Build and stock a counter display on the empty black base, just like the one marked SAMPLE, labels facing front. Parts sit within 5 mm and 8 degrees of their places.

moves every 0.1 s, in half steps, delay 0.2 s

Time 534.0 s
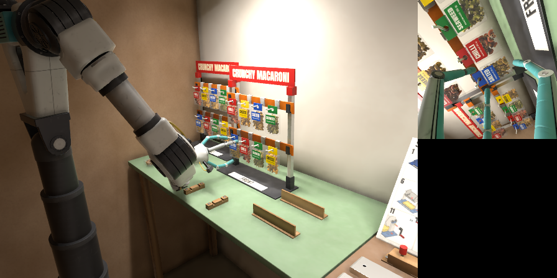C518 R514607553579501562447552567089t500462700i566538699m467519700e472567430

R406490449e481510459
R394492448
R385496448
R382498449
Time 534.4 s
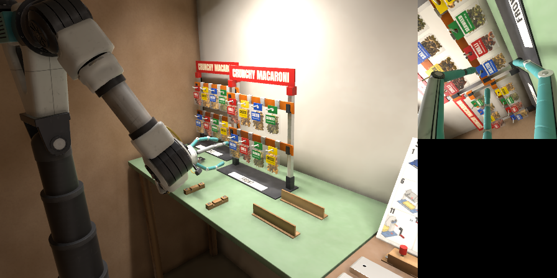C518 R503606546579502562446552567089t500462700i566538699m467519700e470568424

R387498453
R398498458
R420498466
R442498475
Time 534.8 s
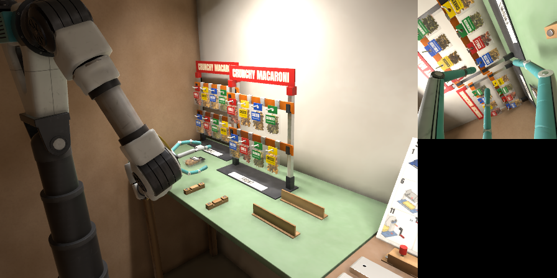C518 R485606538579502562446552567089t500462700i566538699m467519700e463572419

R465498485
hold
hold
hold
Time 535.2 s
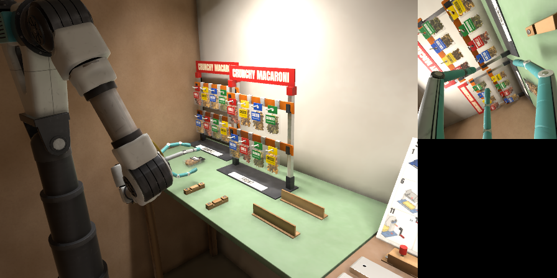C518 R477606534579501562447552567089t500462700i566538699m467519700e459574416

hold
hold
hold
hold
